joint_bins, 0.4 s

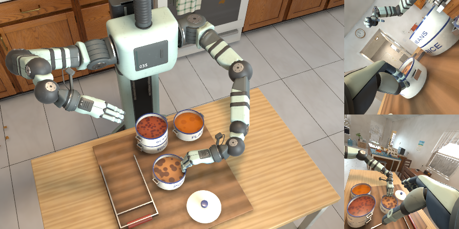R joints 154 66 59 93 55 -57 -63, 432 -250 348, -18 50 -85, 75 63 21, 81, tips 13 -10 103, 18 89 104, 3 90 105, -11 90 102. L joints 91 17 59 56 -13 -60 -92, 559 -33 63, -9 -52 -85, 16 83 -53, 0, tips 13 -33 104, 18 -42 105, 4 -43 104, -10 -48 102. Torso joints 696. Base. Camera 1157 -343 1239, -56 24 -79, 38 92 1

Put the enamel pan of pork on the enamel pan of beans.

128 128 128 128 128 128 128 255 128 128 128 128 128 128 128 128 128 128 128 128 131 129 128 130 128 128 130 0 128 128 128 128 128 128 128 128 128 128 128 128 128 128 128 128
